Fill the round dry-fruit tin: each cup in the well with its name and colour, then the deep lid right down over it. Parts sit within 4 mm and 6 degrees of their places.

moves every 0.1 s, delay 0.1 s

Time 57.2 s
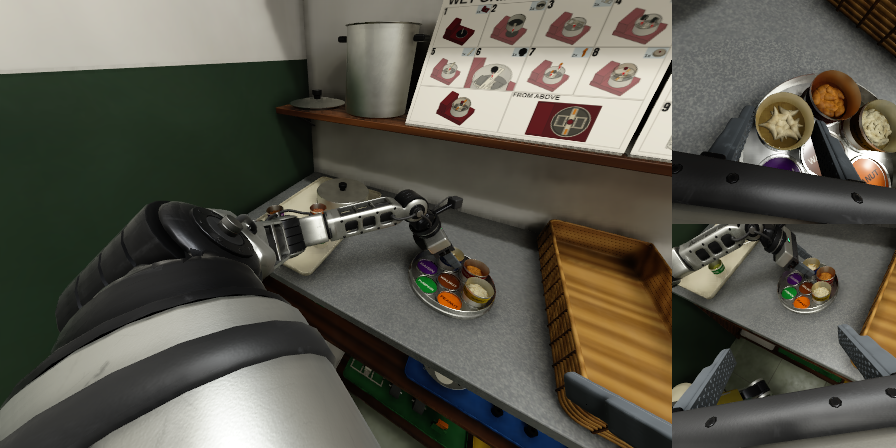C538 R563555267491565576599501511110e599569183 L580611355567575500501500400061e474577336

L494479502500498500500
L482472505500494500500
L468475508500489500511
L454486511499485500500
L447495513499482500500
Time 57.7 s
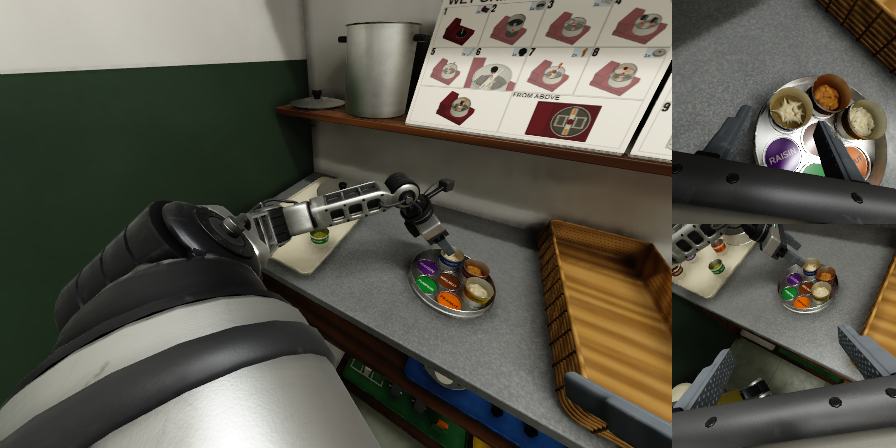C538 R563555267491564576599501511110e599569183 L567600359566575510516500401072e461571339

L447499513499481500500e449479496
L449501512499481500500
L450502512500481501500
L455501511500483501500e465453500
L466501508499487500500e478456501
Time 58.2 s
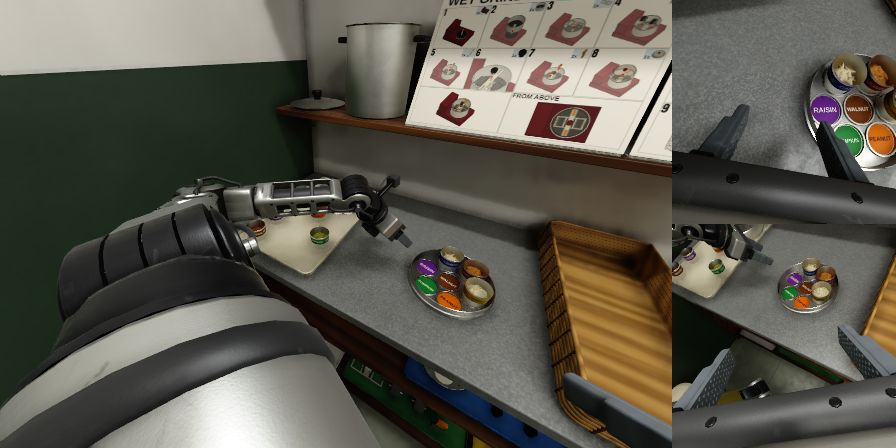C538 R563555267491565576599501511110e599569183 L540600365558575532548499412072e436554338

L475502505499490500500e484479496
L477502505499490501500e485508488
L470502507499488501500e481527478
L461501509500484501500e477531471
L454502511500481501500
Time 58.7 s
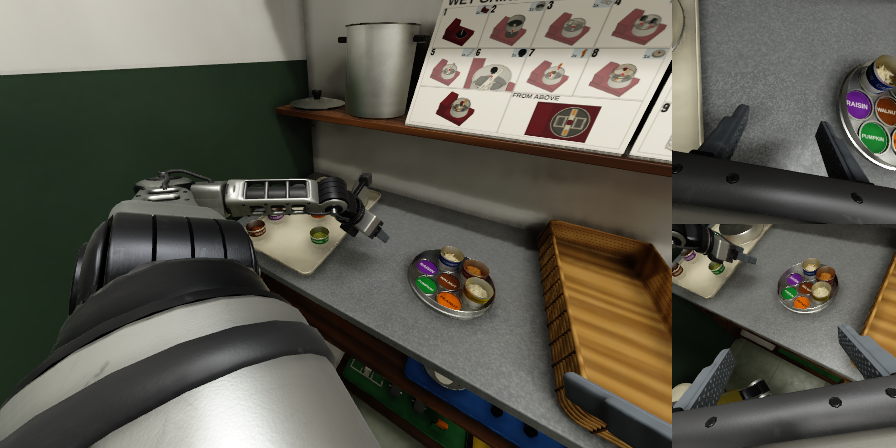C538 R563555267491565576599501511110e599569183 L521600369548576545569499428072e426557329

L453501511500481501500
L453502511500481501500
L454502510500480500500
L454502510499480500500e487512473
L453502510499481501500e489508475
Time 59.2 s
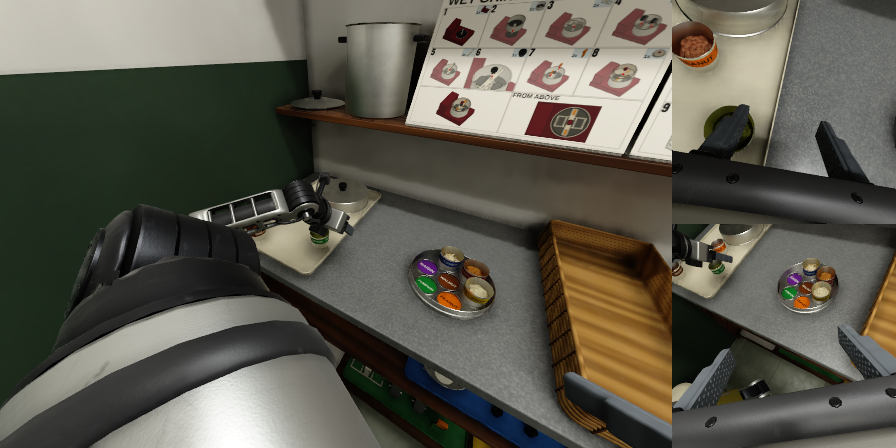C538 R563555267491565576599501511110e599569183 L498601375531576557589498454072e417568312

L453501510500481501500e490507476
L452501509500481501500
L450501509499481501500
L449502510499481500500
L448502510500481500500
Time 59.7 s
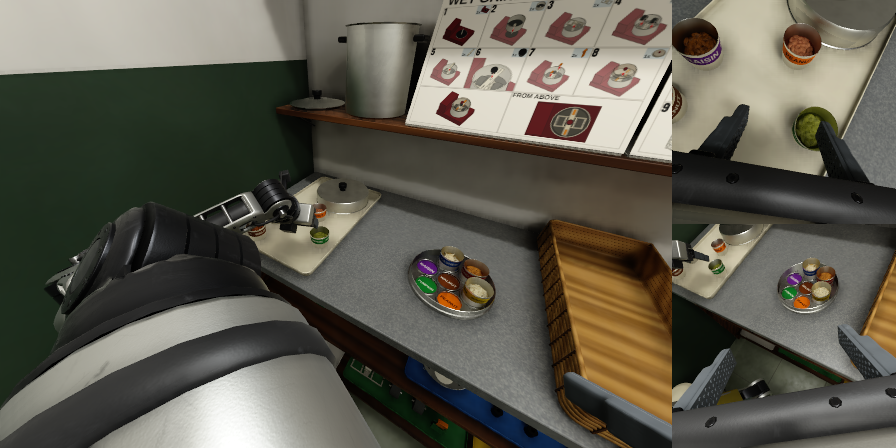C538 R563555267491565576599501511110e599569183 L472602380509577563599499488072e412572299

L445502510500481501500e495501483
L445501509500482501500
L447501509500483501500
L455501508499486501500
L468501506500491501500
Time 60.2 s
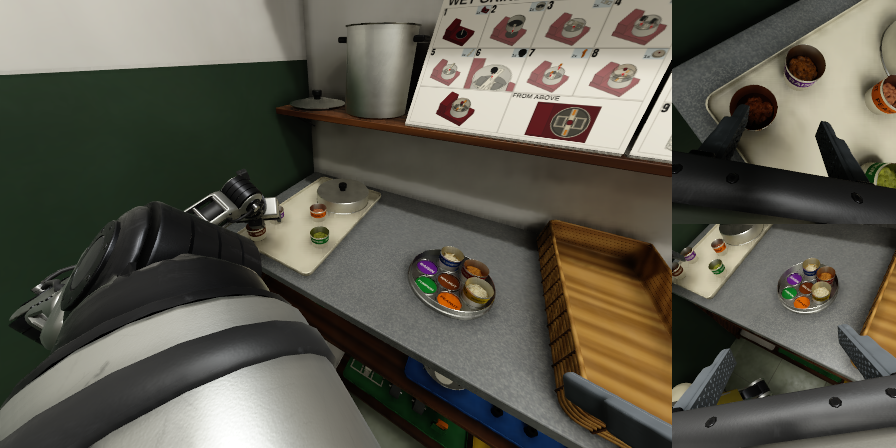C538 R563555267491564576599501511110e599569183 L444603385488578562598500519072e411573292

L481500503500495500500
L492500501
hold
hold
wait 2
L502500500
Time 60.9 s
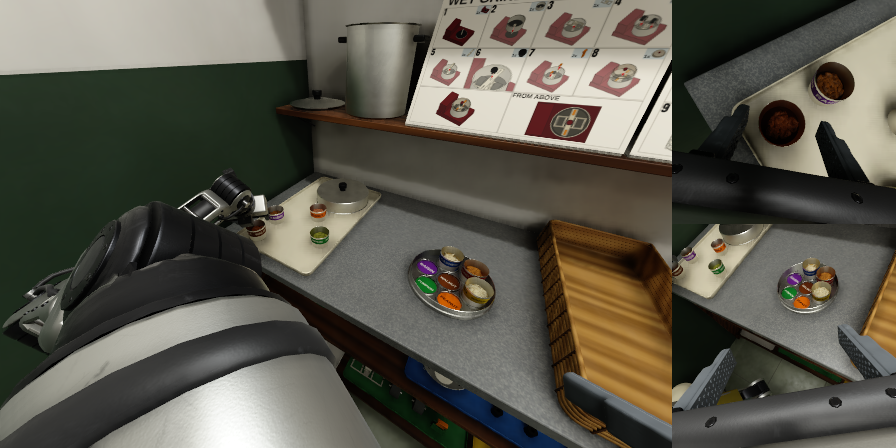C538 R563555267491565576599501511110e599569183 L439603386485578561597500524072e410573291

hold
hold
hold
L500505500
L500511500
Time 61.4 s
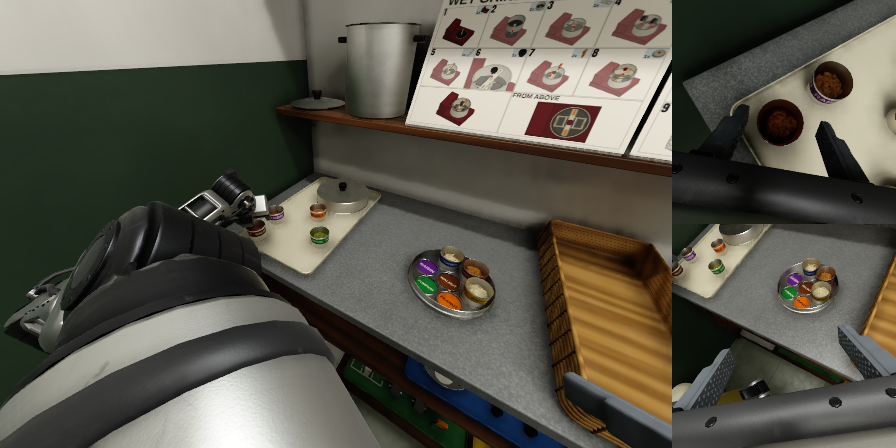C538 R563555267491565576599501511110e599569183 L439603386485578561597500524072e411573291

L500516500
L500517500
L500514500
L500509500
L500505499e499499500
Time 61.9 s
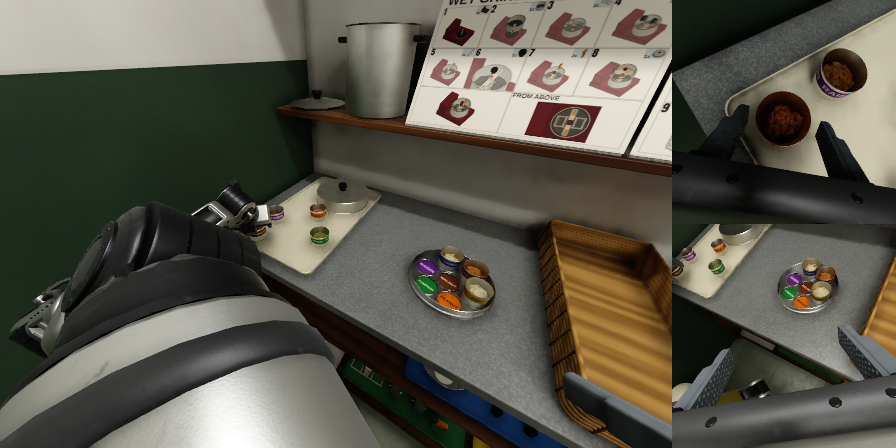C538 R563555267491565576599501511110e599569183 L439611386485578561597500524072e412575290

hold
hold
L500500500500500500479
hold
hold
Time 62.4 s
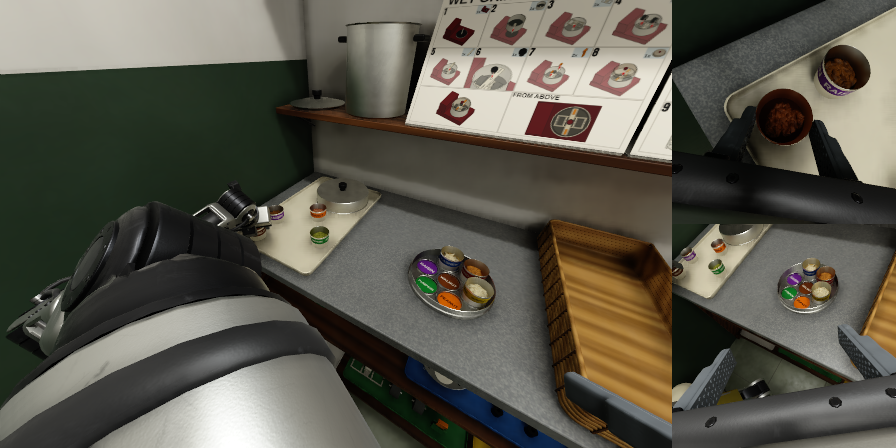C538 R563555267491565576599501511110e599569183 L439611386485578561597500524055e411575290

L500500500500500500494
L500499500
L500492500
L501483500
L508472498500502500500
L517466496500506501500
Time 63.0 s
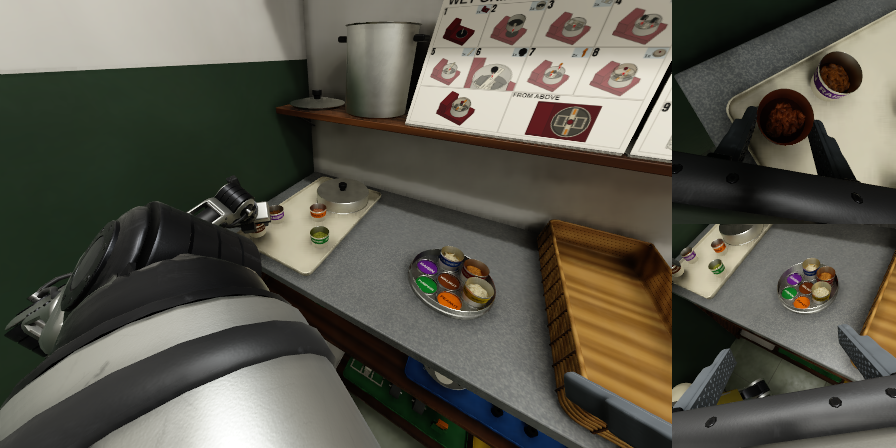C538 R563555267491565576599501511110e599569183 L440604385486578561597500523055e411573291

L532473491500510501500
L545484487500514500500e499494509
L553493485500516499500e500495510
L554499484500517500500e502496513
L553501484500518500500e503498514
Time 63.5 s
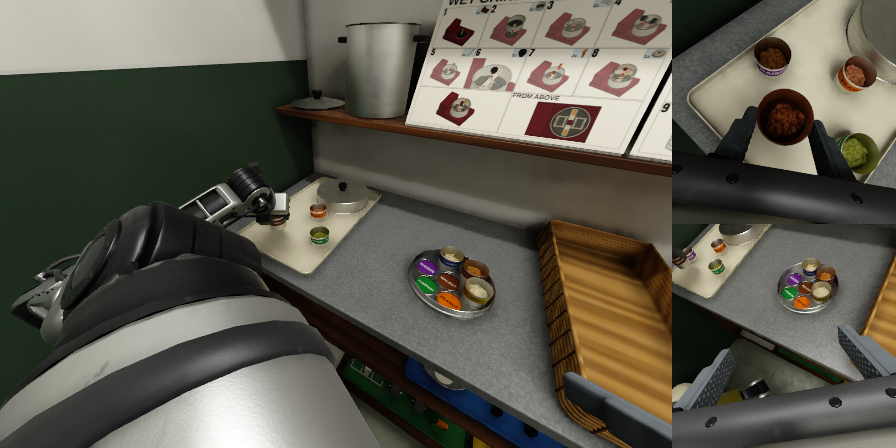C538 R563555267491565576599501511110e599569183 L464596378501577563600501497055e411570297

L551500484500519499500e504497515
L550500484500519499500e505496518
L549500485500518500500e507494522
L548500485500518500500e508493524
L547500485500518500500e509492525
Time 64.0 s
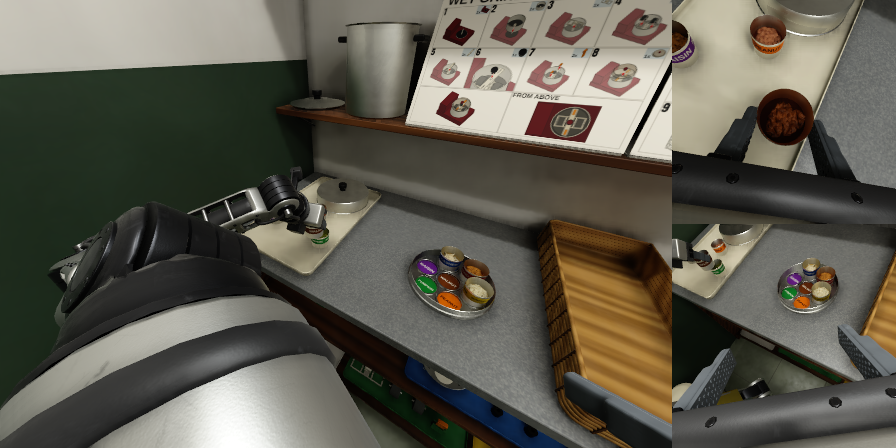C538 R563555267491565576599501511110e599569183 L491597370523577559593501464055e414567308

L546501485499518500500e511490528
L546500485499518499500e513487529
L545500485500518499500e515485530
L545500484500519499500
L546500484500519500500
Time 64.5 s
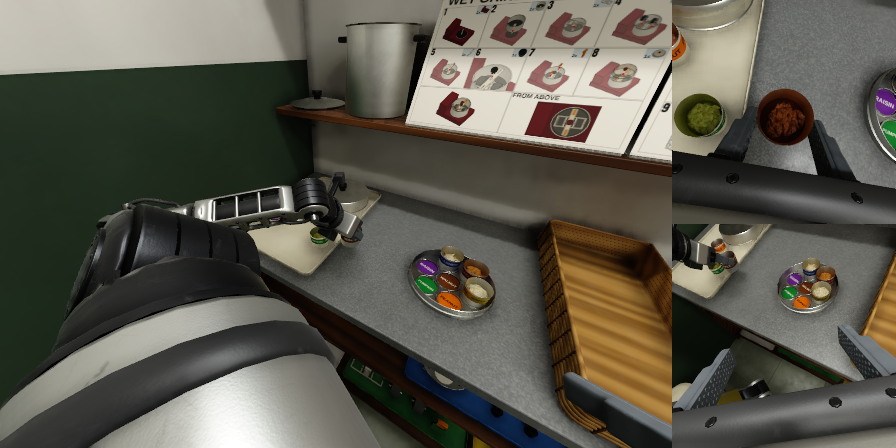C538 R563555267491565576599501511110e599569183 L516597361541577548576500435055e422559324

L545500484500518500500
L537499487500514500500e525458533
L527499491500510499500e524452526
L522499493500508499500e529436524
L521500494500508500500e535437519
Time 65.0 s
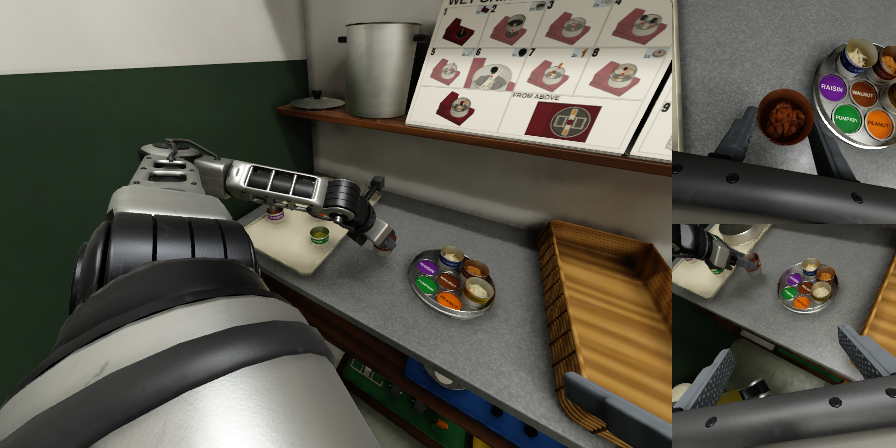C538 R563555267491565576599501511110e599569183 L535597355552577536557501417055e436534341

L530501489500512500500e545447516
L543500485500516500500e557458513
L550500481499518500500e562467509
L552500480499517500500
L551498481500516499500
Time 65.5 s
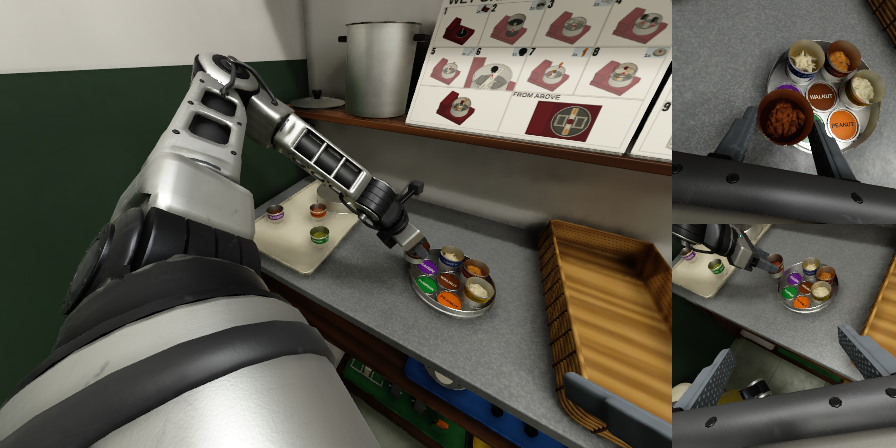C538 R563555267491565576599501511110e599569183 L556597347559578521533500406055e465512346

L547499483501515499500
L537499487501511500500
L526498492500507500500
L514498496500504499500
L505499499
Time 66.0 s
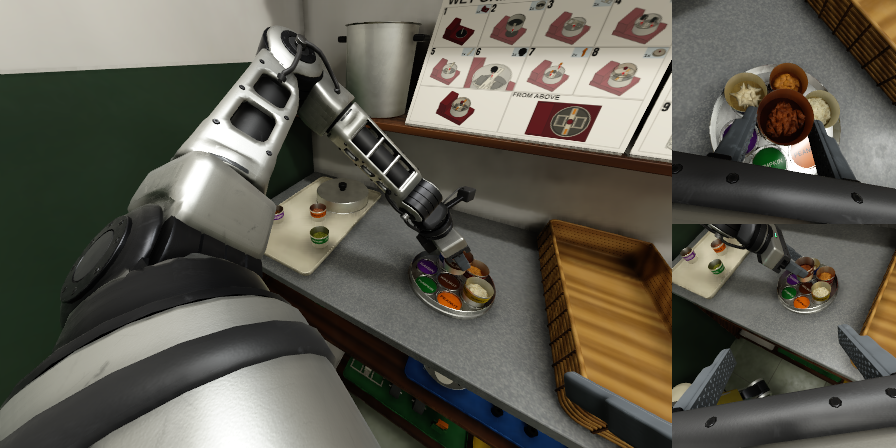C538 R563555267491565576599501511110e599569183 L573597340562578510516500401055e484508344

hold
hold
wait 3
L499500501
hold
L499500500
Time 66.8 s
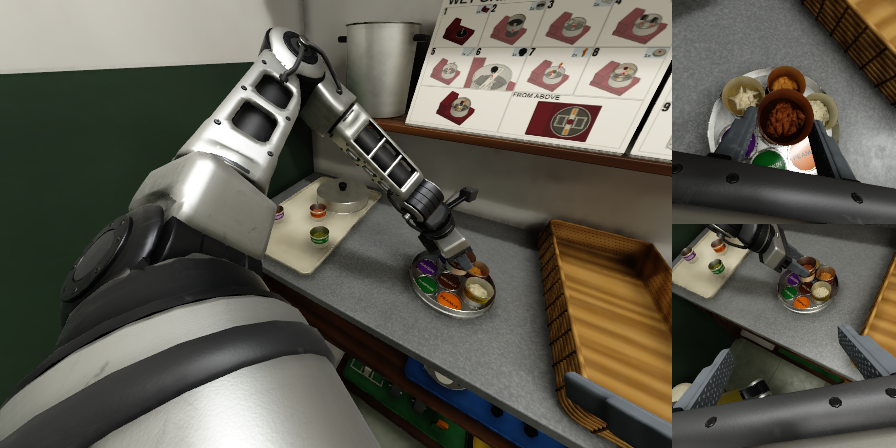C538 R563555267491565576599501511110e599569183 L573597340563577510516500401055e484508344

hold
hold
L500506500
L499512501
L499520501
L500525500e506520505
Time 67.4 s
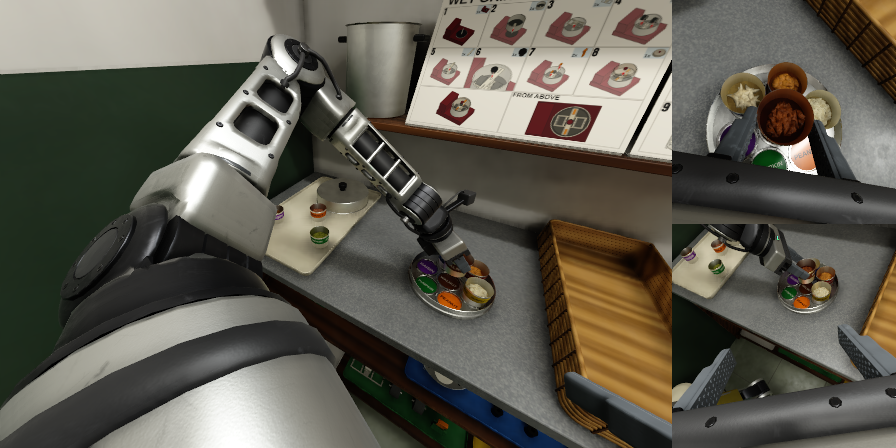C538 R563555267491565576599501511110e599569183 L573601341563577510516500401055e484513346

L500523500e509512502
L500517499e513502498
L499512500e514497496
L500508500e512495496
Le506497498
